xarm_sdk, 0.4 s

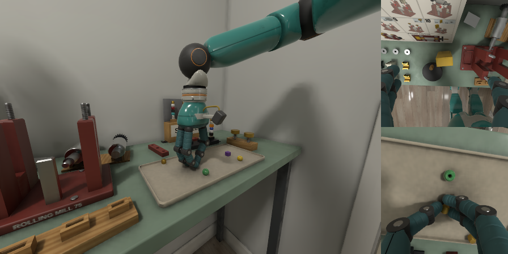R 417 -232 801, 0 0 -100, -19 98 0, 3, tips 0 -12 145, 12 5 145, -12 12 147. L 509 225 1079, 0 0 -100, 0 -100 0, 126, tips 0 75 145, 12 -74 147, -12 -74 147. Base. Head -34 10. Camera 169 -52 944, 81 -55 -18, -56 -83 0
right.set_servo_cartesian([416.7, -232.0, 800.8, 179.9, 0.1, -168.8])
right.set_gripper_position(21)
right.move_thumb(0.0, -11.6, 145.4)
right.move_index(11.5, 5.5, 145.4)
right.move_middle(-11.5, 11.7, 146.8)
left.set_servo_cartesian([508.9, 225.3, 1079.2, 180.0, 0.0, 0.0])
left.set_gripper_position(850)
left.move_thumb(0.0, 75.1, 145.4)
left.move_index(11.5, -74.0, 146.6)
left.move_middle(-11.5, -74.0, 146.6)
base.move(0.0, 0.0, 0.0)
head.move(-34.3, 10.5)

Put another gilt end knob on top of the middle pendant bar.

right.set_servo_cartesian([416.8, -232.0, 808.9, 179.9, 0.0, -168.8])
right.set_gripper_position(0)
right.move_thumb(0.0, -8.2, 144.3)
right.move_index(11.5, 5.2, 144.9)
right.move_middle(-11.5, 5.6, 144.8)
left.set_servo_cartesian([509.2, 225.3, 1079.2, 180.0, 0.0, 0.0])
